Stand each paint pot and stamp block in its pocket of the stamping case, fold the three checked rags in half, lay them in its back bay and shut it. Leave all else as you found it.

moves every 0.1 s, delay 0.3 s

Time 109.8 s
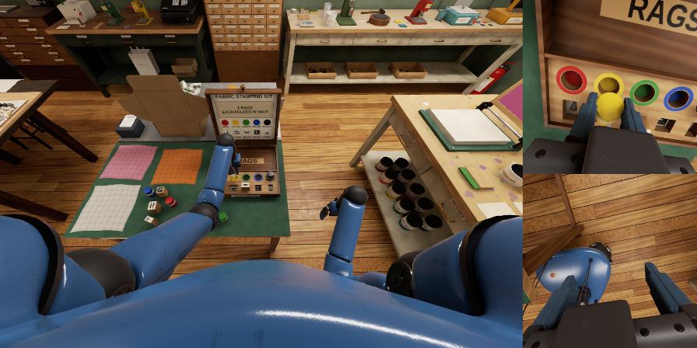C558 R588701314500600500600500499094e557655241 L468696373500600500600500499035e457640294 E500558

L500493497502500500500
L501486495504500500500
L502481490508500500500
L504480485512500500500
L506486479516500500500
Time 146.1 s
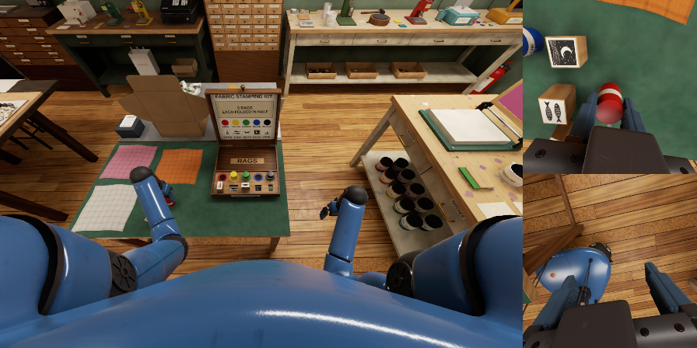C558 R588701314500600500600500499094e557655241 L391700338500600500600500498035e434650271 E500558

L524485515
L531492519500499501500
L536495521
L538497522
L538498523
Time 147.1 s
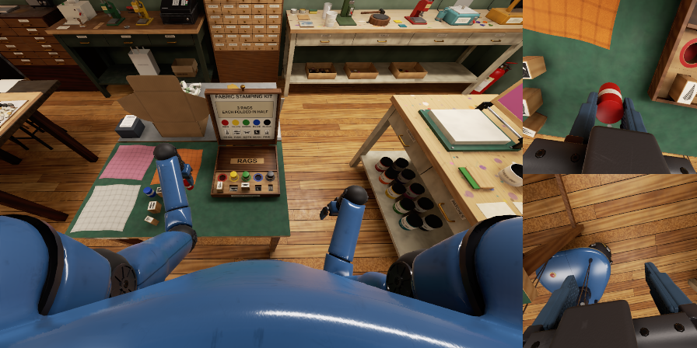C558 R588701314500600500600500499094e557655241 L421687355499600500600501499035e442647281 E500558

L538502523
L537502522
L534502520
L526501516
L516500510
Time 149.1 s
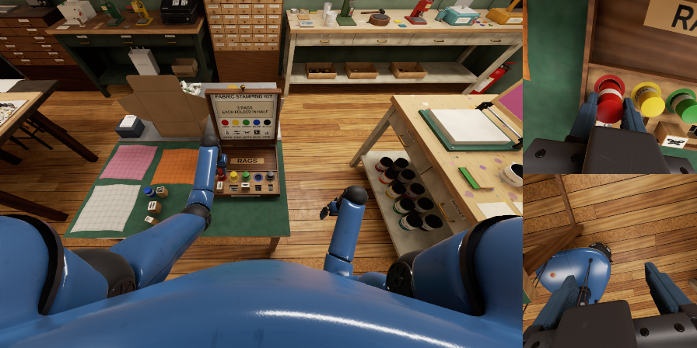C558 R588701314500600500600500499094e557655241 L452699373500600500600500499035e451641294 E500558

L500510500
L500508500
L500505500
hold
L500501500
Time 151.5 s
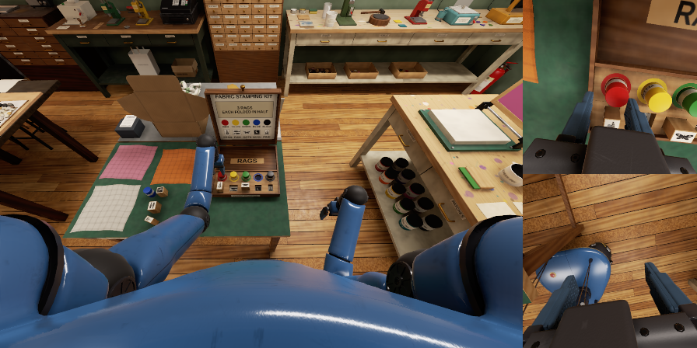C558 R588701314500600500600500499094e556655241 L446694372500600501599500489046e448642292 E500558

L467501490500518500500
L467501490500517501500
L467501490500517501500
L466501490500518500500
L466501490500518500500
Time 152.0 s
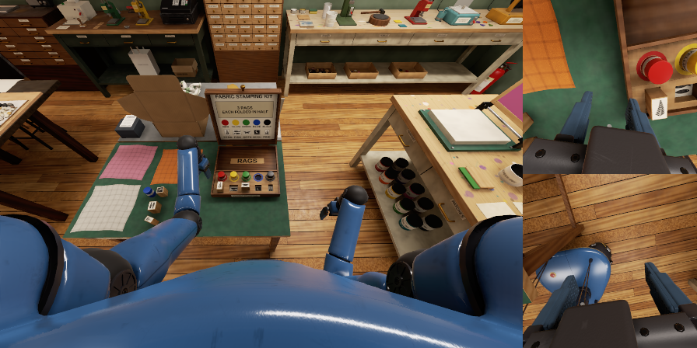C558 R588701314500600500600500499094e557655241 L428693367501600500590499457049e442644289 E500558

L467501490500517500500
L467501490500517500503
L467501491500518501500
L467501491500518501500
L467501490500517500500
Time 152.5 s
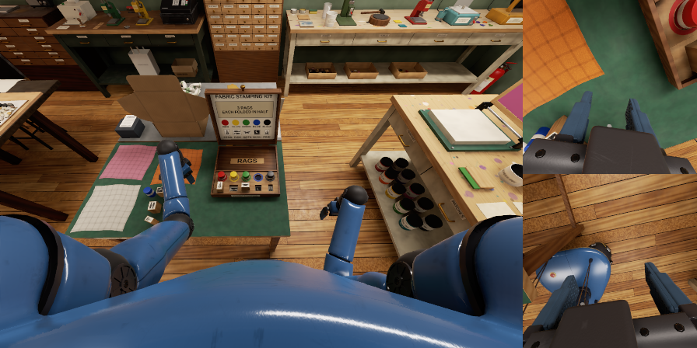C558 R588701314500600500600500499094e557655241 L410694362501600500572499430049e435644287 E500558

L467501490501517500503
L466501490501518500500
L466501490500518501500
L468500491500517501500
L471501491500515500500
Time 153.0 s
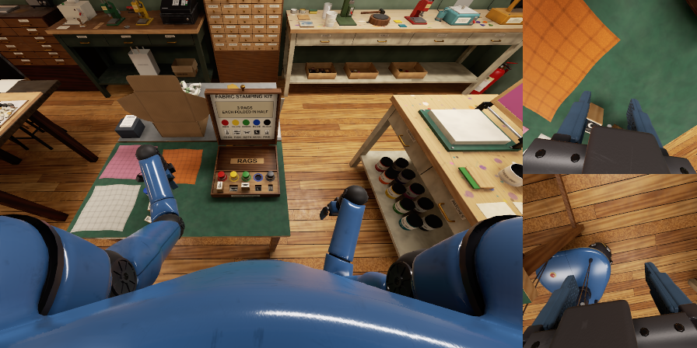C558 R588701314500600500600500499094e557655241 L391695357501600500544500410052e428642286 E500558

L478500493500511500500
L486500496500507501500
L494500498500504501500
hold
hold
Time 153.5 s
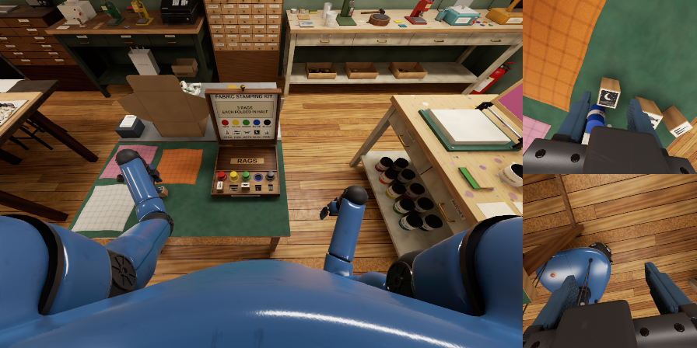C558 R588701314500600500600500499094e557655241 L376695352501600500519500402052e421640287 E500558

L500505500
L500511500
L500519501
L500524501500499500500
L501520501
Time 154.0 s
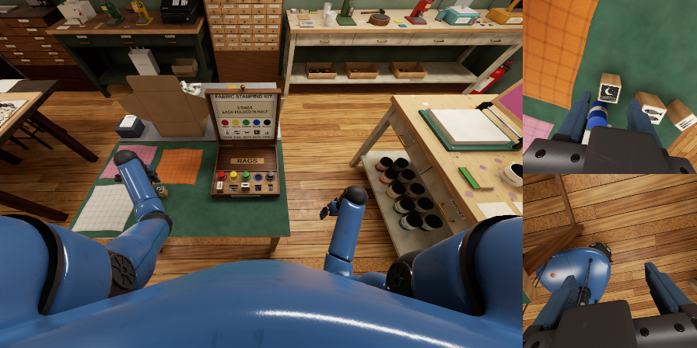C558 R588701314500600500600500499094e557655241 L375697352500600500517500401052e421640287 E500558

L501513501
L500506500
L500502499
hold
L500500500500500500494
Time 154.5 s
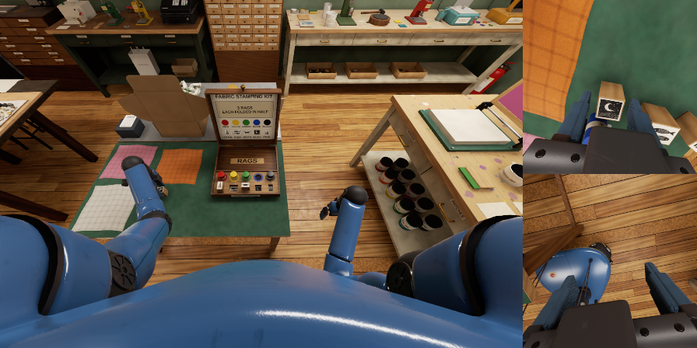C558 R588701314500600500600500499094e557655241 L376707353500600500518500402052e421639287 E500558

hold
hold
hold
L500499500500500500494
hold
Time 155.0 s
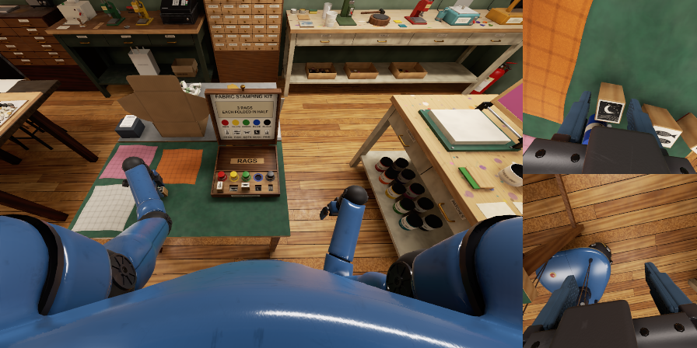C558 R588701314500600500600500499094e557655241 L376707353500600500518500402046e421639288 E500558

L500499500500500500494
hold
L500500500500500500494
hold
L500500500500500500494
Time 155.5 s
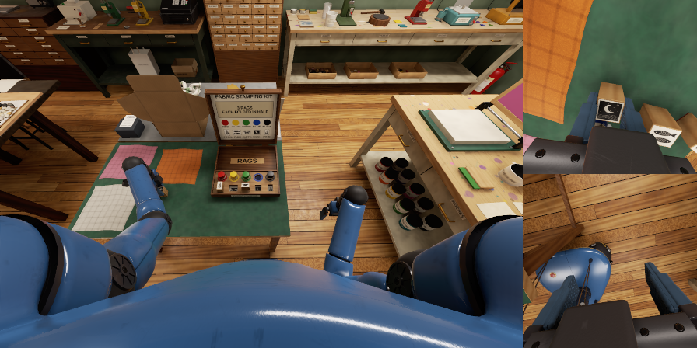C558 R588701314500600500600500499094e557655241 L376707353500600500518500402034e421639288 E500558

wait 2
L500495500
L500488500
L500479499
L501471499
L505469500500497500500
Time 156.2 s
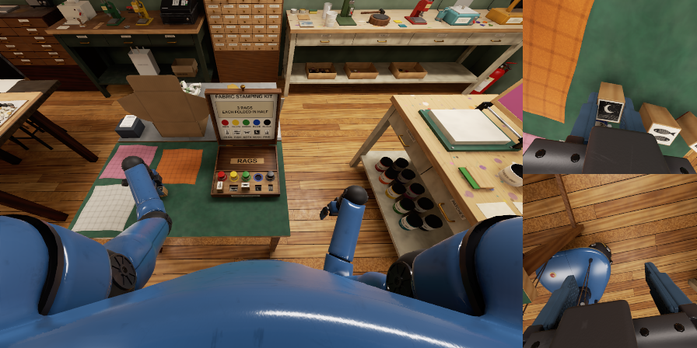C558 R588701314500600500600500499094e557655241 L376705353500600500518500402033e421639287 E500558

L511472501500494500500
L521479501500491500500
L531486501500488500500
L539492502499486499500
L543496502499486499500
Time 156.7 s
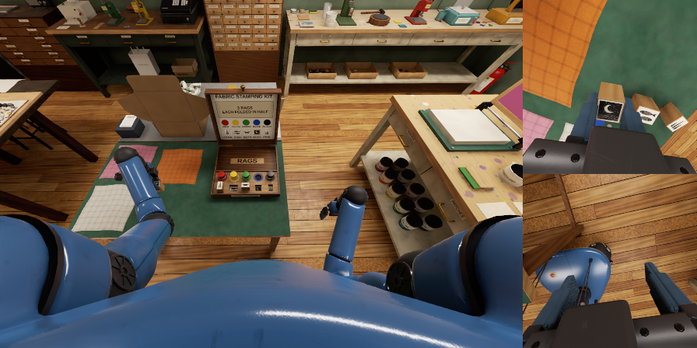C558 R588701314500600500600500499094e557655241 L381690353500600501526501403033e424641286 E500558

L546498503500486500500
L547499502500486500500
L547500502500487499500
L547499502500487499500
L546499503500487500500
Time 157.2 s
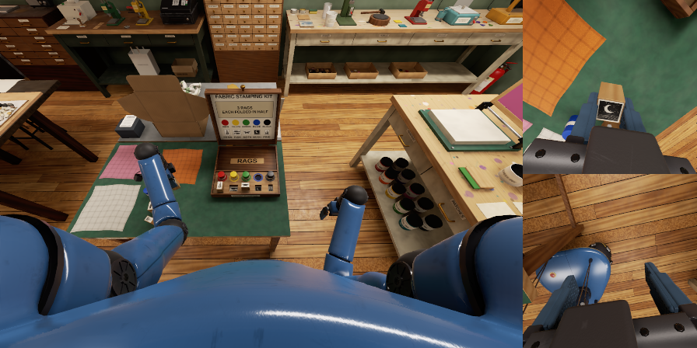C558 R588701314500600500600500499094e557655241 L404688354499600500550500414033e435646282 E500558

L547499502500486500500
L547499502500486499500
L547499502500487499500
L546500502500486499500
L546500503500485500500
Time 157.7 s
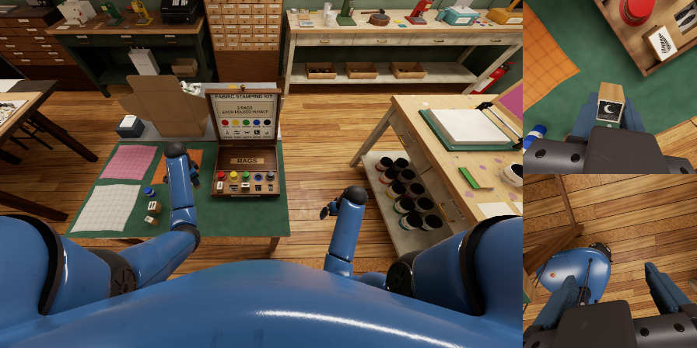C558 R588701314500600500600500499094e557655241 L430687355500600500571500429033e444648279 E500558

L547501503500485500500
L547501502500486499500
L547501502500486499500
L547501503500485500500
L546501502500485500500
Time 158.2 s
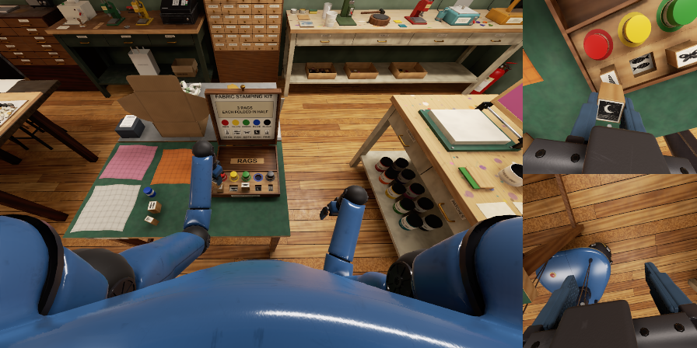C558 R588701314500600500600500499094e557655241 L456688356500600500587500451033e452649278 E500558

L546501502500485499500
L547501502500485499500
L547501502501485500500
L545502502500486500500
L541501502500487499500
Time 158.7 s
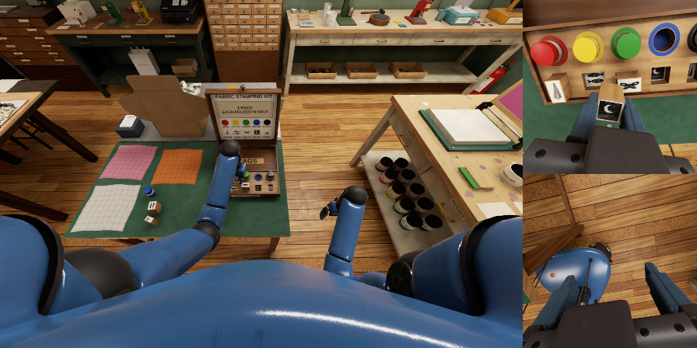C558 R588701314500600500600500499094e557655241 L482689357500600500597500477033e460647282 E500558

L531500502500490499500
L519500501500494499500
L509500500500497500500
hold
hold
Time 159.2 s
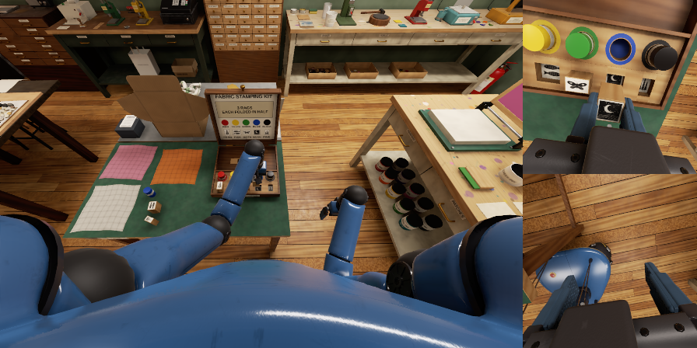C558 R587701314500600500600500499094e556655241 L500689357500600500600500498033e468644286 E500558

hold
hold
hold
L500504500
L500510500
L500515499
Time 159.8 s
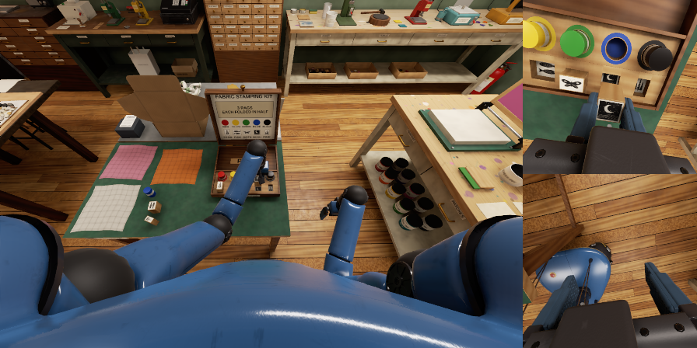C558 R588701314500600500600500499094e557655241 L501689357500600500600500499033e469643286 E500558

L500518499501499499500
L500516499
L499512500
L500510500
L500510500
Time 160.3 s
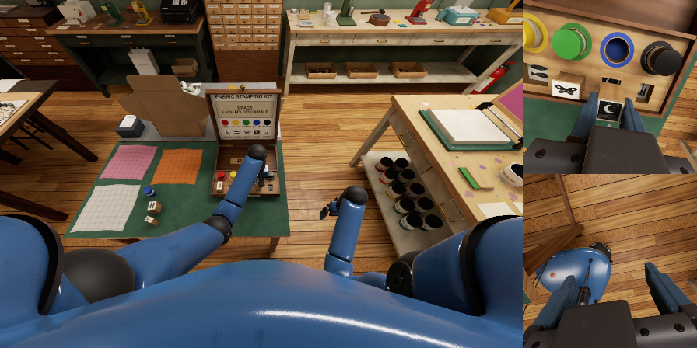C558 R588701314500600500600500499094e557655241 L501697357500600500600500499033e468644284 E500558

L500510500
L500509499
L500508500
L500506500
L500503500
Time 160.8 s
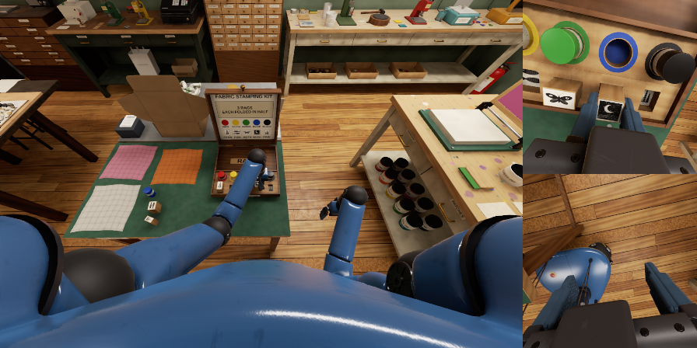C558 R588701314500600500600500499094e557655241 L501703357501600500600499499033e468644284 E500558

hold
hold
L500501500500500500512
hold
hold
hold
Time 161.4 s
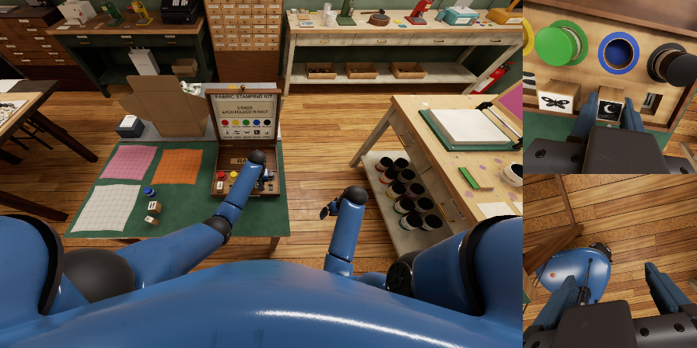C558 R588701314500600500600500499094e557655241 L501704357500600500600500499033e468644285 E500558

hold
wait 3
L500495500
L499488500
L494480499
L487476499
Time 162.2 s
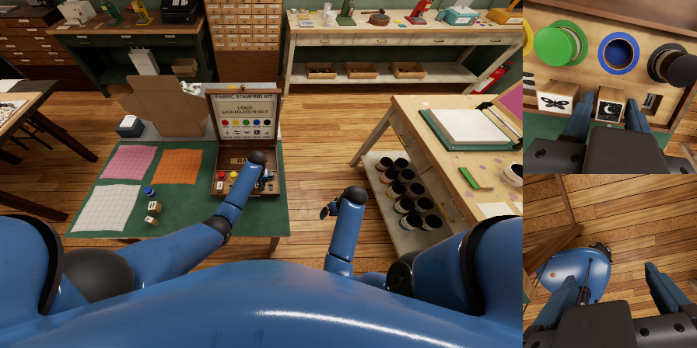C558 R588701314500600500600500499094e557655241 L501705357500600500600500499045e468644284 E500558

L476479498
L464485498499500501500
L456493498
L453498498499500500503
L452500498
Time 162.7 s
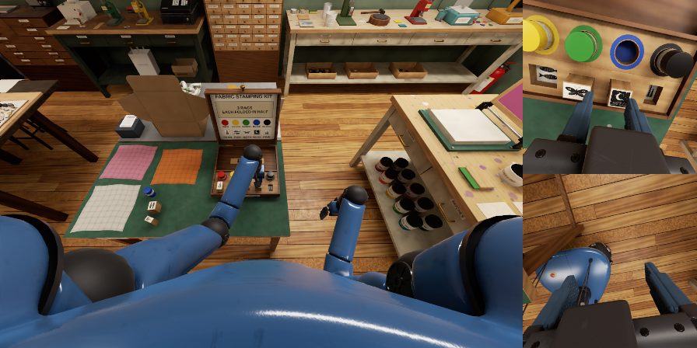C558 R587701314500600500600500499094e556655241 L493694357500600501600500499045e463646282 E500558

L452501498
L452501498
L452501497
L452500498
L452500498
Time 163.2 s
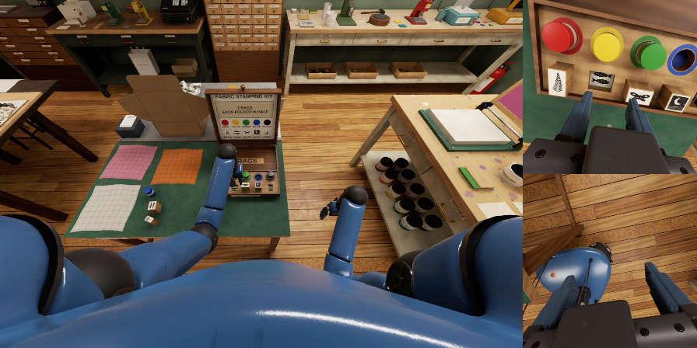C558 R588701314500600500600500499094e557655241 L467693356500600499600500499048e454649278 E500558

L452501498
L452501497500501501503
L452500498
L452500498
L452501498
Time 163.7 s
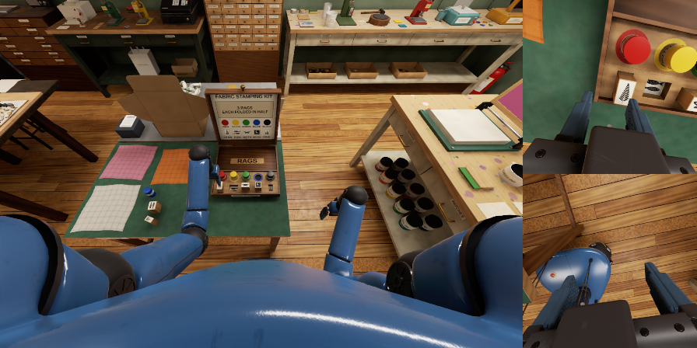C558 R588701314500600500600500499094e557655241 L441694355500600499600500499048e447649277 E500558

L452501498
L452500498
L452500498
L451500498
L452500497
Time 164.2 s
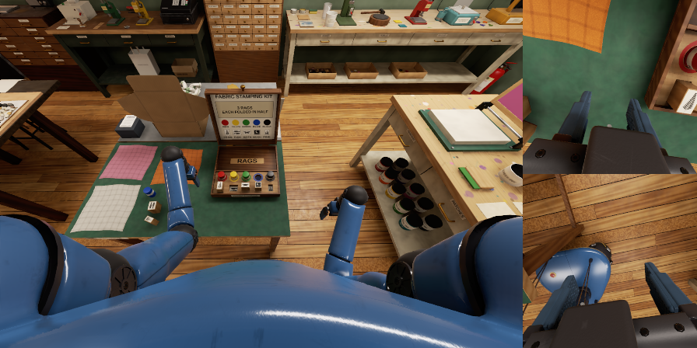C558 R588701314500600500600500499094e557655241 L414694354500600499600500498051e438647280 E500558

L452500497
L452501498501500500503
L452500498
L452500498
L453500498
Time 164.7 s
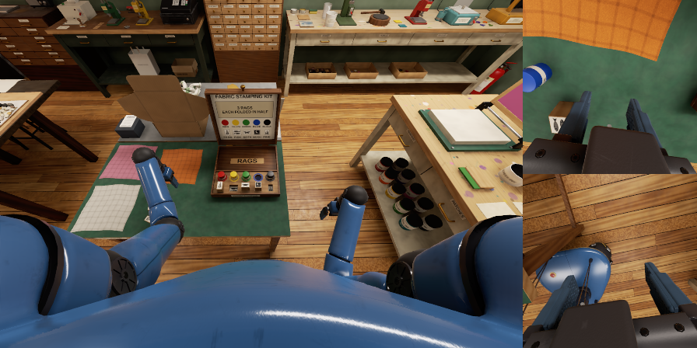C558 R588701314500600500600500499094e557655241 L387695353500600499600500498051e426642286 E500558

L457500498
L468500498
L480499499
L491499499
L498499500
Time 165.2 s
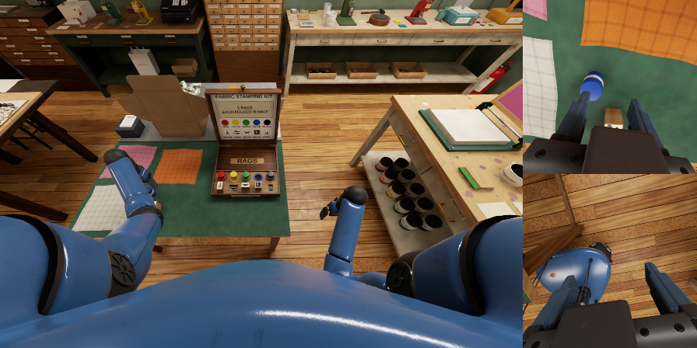C558 R588701314500600500600500499094e557655241 L363695353501600500600499498054e412633291 E500558

L501500500
hold
L500501500
L500505500
L500511500
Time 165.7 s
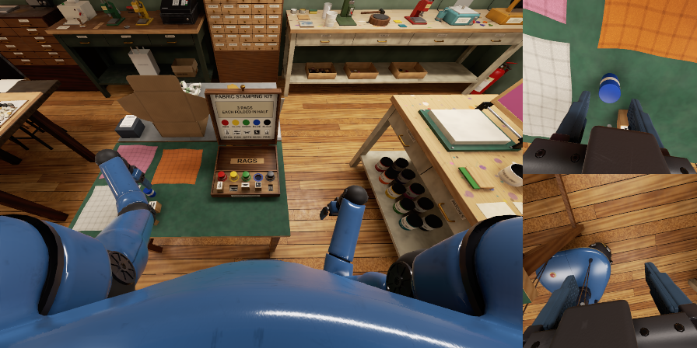C558 R588701314500600500600500499094e557655241 L359695353500600500600500498054e411632292 E500558

L501519499
L501524499
L500521500
L500514500500500501500
L500506500
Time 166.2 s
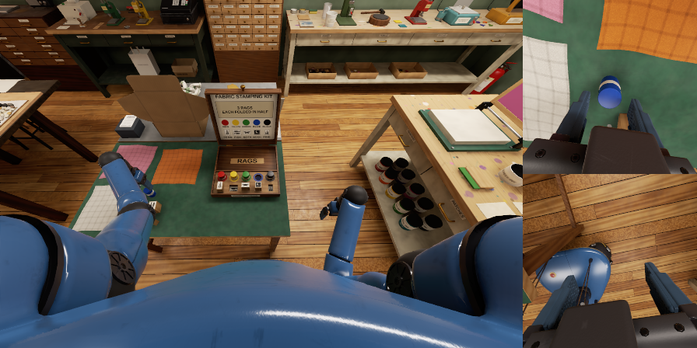C558 R588701314500600500600500499094e557655241 L359702352500600500600500498054e410631292 E500558

hold
hold
L500500500500500500494
hold
hold
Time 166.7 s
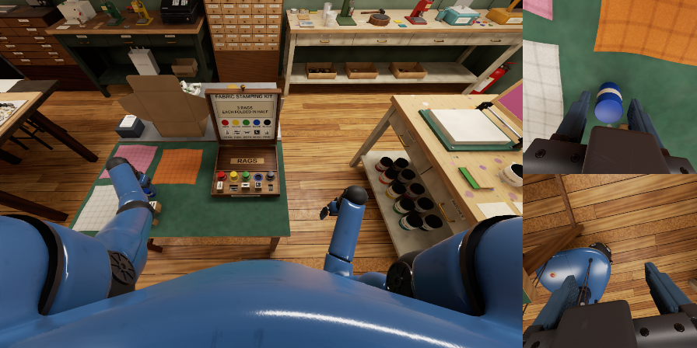C558 R588701314500600500600500499094e557655241 L359707352499600500600501498054e410630293 E500558

hold
L500499499500500500494
hold
L500500500500500500494
L500500500
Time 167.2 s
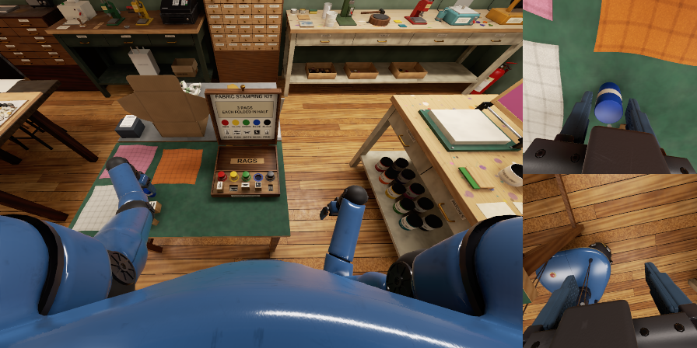C558 R588701314500600500600500499094e557655241 L359707352499600500600501498042e410630293 E500558

L500500500500500500494
hold
hold
hold
L500495500500500500494
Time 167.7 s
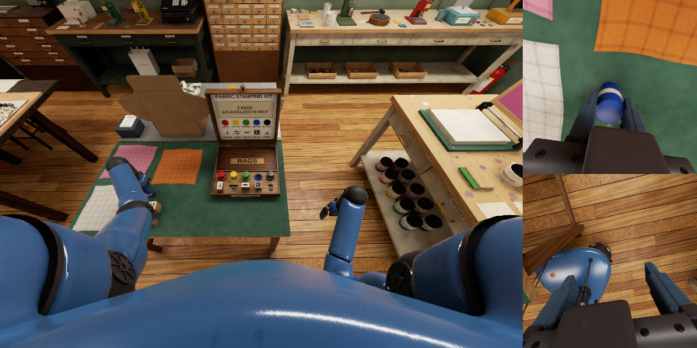C558 R588701314500600500600500499094e557655241 L359707352499600500600501498035e410630293 E500558

L500488500
L500478500
L501471500
L505469500
L510472501
L520479504
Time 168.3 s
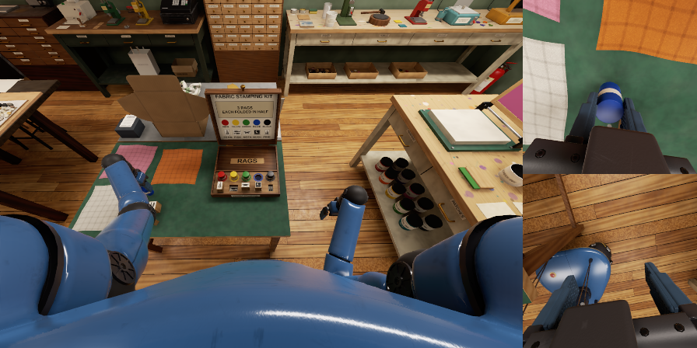C558 R588701314500600500600500499094e557655241 L359698352499600500600501498035e411632292 E500558

L530486505500499499500
L538492506
L542496507
L545498507
L546499507
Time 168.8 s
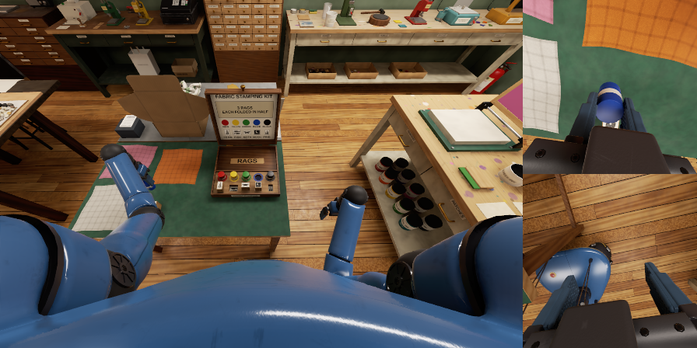C558 R588701314500600500600500499094e557655241 L372688354500600500600500499035e419637290 E500558

L545499508
L545499508
L546499508
L545500507
L545499507
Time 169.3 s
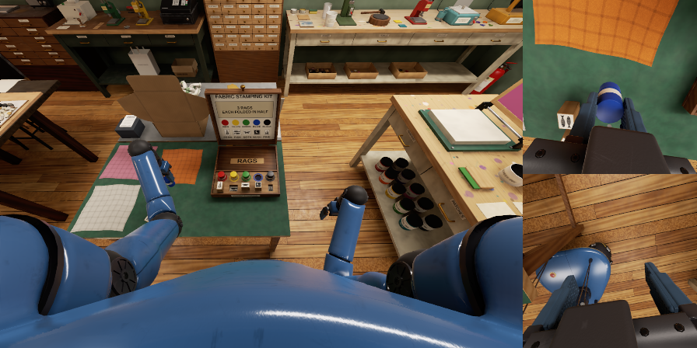C558 R588701314500600500600500499094e557655241 L397687358500600500600500499035e431643287 E500558

L545499507
L545499507
L546499507
L545500508
L545500508
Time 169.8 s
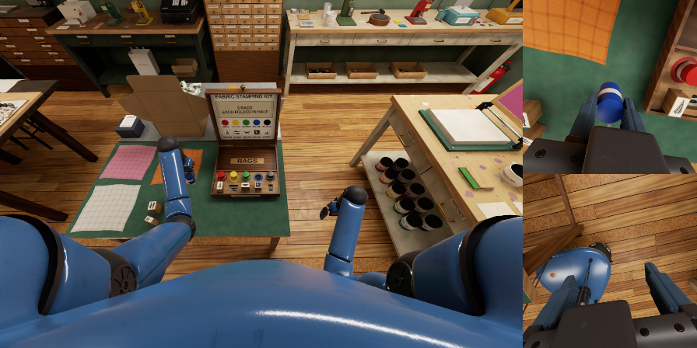C558 R588701314500600500600500499094e557655241 L422687362500600500600500499035e440645286 E500558

L545500507
L545501507
L545501507
L546501508
L546501508
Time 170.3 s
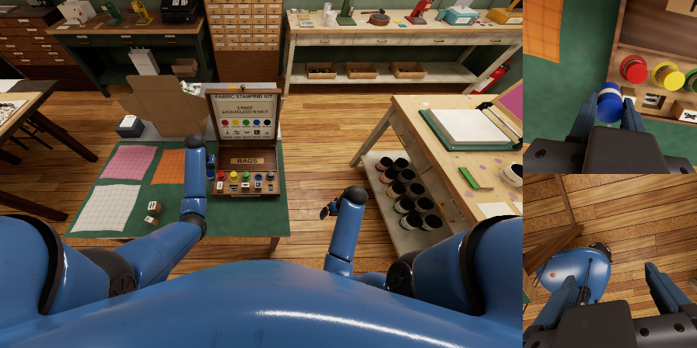C558 R588701314500600500600500499094e557655241 L447688366500600500600500499035e449645287 E500558

L545500507
L545501507
L545501507
L545500507500499500500
L545500507
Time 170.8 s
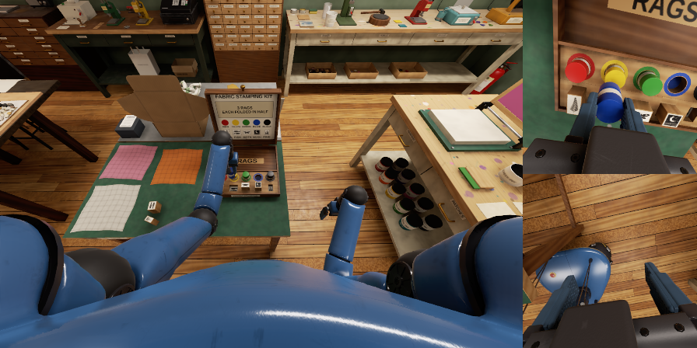C558 R588701314500600500600500499094e557655241 L472688370500600500600500499035e458642292 E500558

L544501507500500499500
L540501507
L530500505
L519499503
L508499501
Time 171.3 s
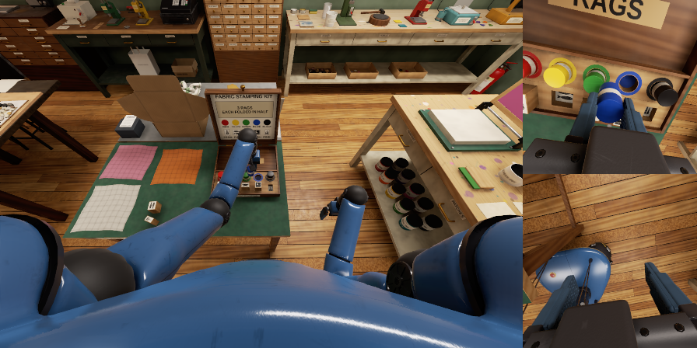C558 R588701314500600500600500499094e557655241 L496689373500600500600500500035e469636298 E500558

hold
hold
hold
hold
L500504499
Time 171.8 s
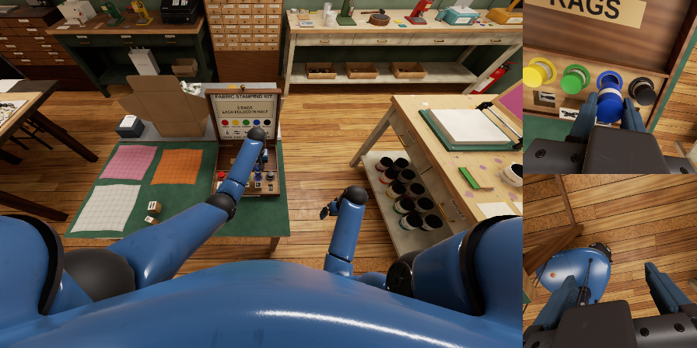C558 R588701314500600500600500499094e557655241 L501689374500600500600500500035e472634300 E500558

L500510499
L500516498
L500518498
L501516498
L501513499
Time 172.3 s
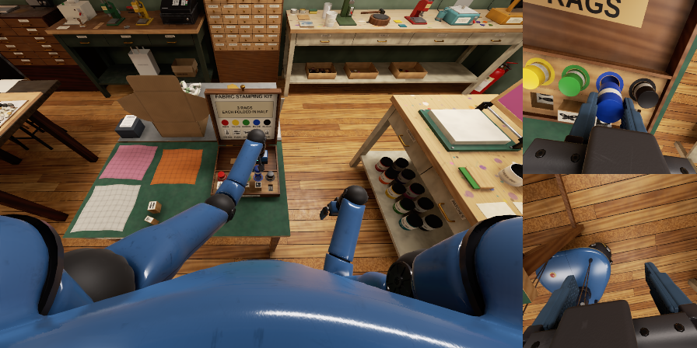C558 R588701314500600500600500499094e557655241 L501693374500600500600500500035e471634300 E500558

L500510499
L500509500
L500509500
L500509500
L500508500
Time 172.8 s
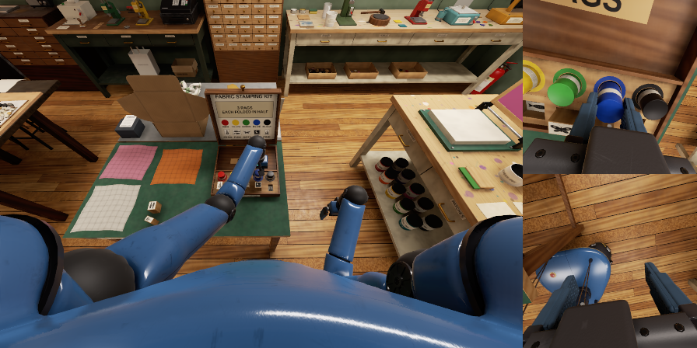C558 R588701314500600500600500499094e557655241 L501701373500600500600500500035e472634299 E500558

L500506500
hold
hold
hold
hold
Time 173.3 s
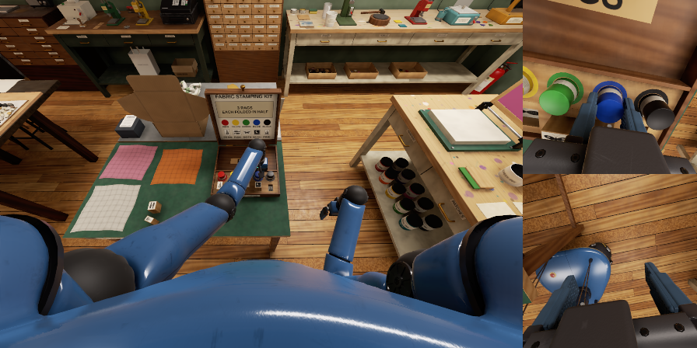C558 R588701314500600500600500499094e557655241 L501704373500600500600500500035e472634300 E500558

L500501499500500501511
hold
hold
hold
hold
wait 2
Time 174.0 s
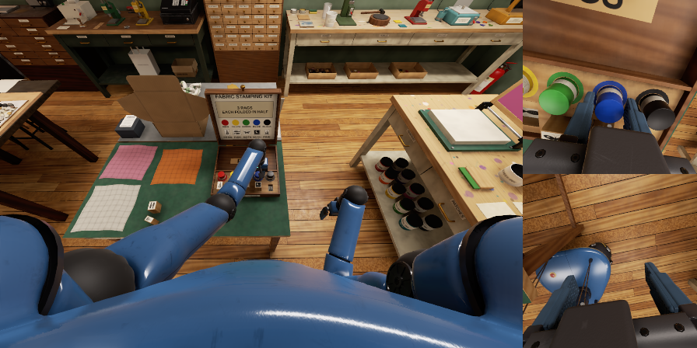C558 R588701314500600500600500499094e557655241 L501705373500600500600500500046e472634300 E500558

hold
L500495500
L499488500500501500500
L497481499500503500500
L494478498500505500500
L488480495500509499500
L481485491499513499500
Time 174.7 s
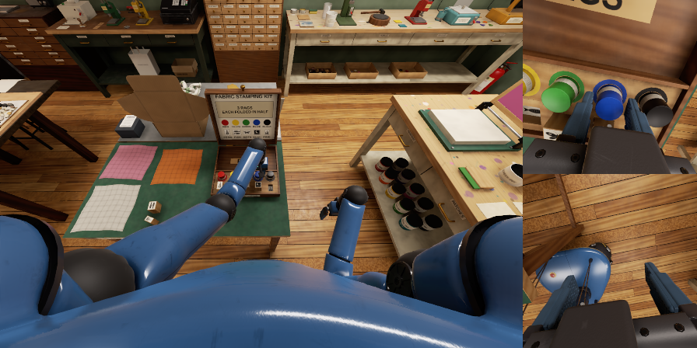C558 R588701314500600500600500499094e557655241 L501701373500600500600500499046e471635299 E500558

L473492487499516500500
L467496485500517500500
L462499482500517500500
L459500480500518500500
L458501480500518500500
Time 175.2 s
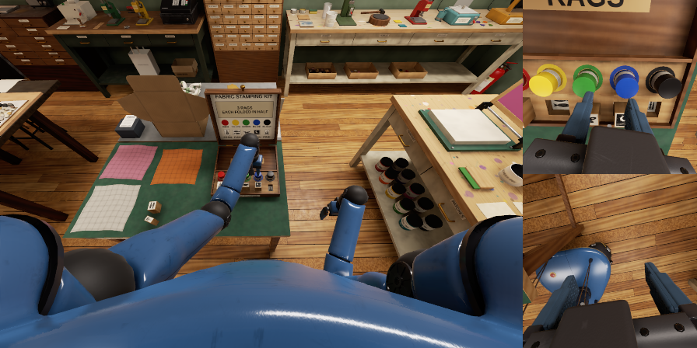C558 R588701314500600500600500499094e557655241 L491693369500600500597500476046e465641292 E500558

L458501480500517500500
L458501480500517501500
L458502480500518501500
L458502480500518501500
L458501480500517500500
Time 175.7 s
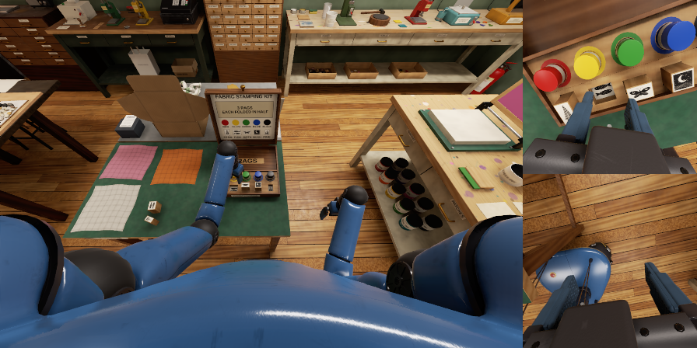C558 R588701314500600500600500499094e557655241 L468693358501600500584499446046e455648279 E500558

L458501480500517500500
L458501481500518501497
L458501480500518501500
L458501480499518500500
L458501480499518500500
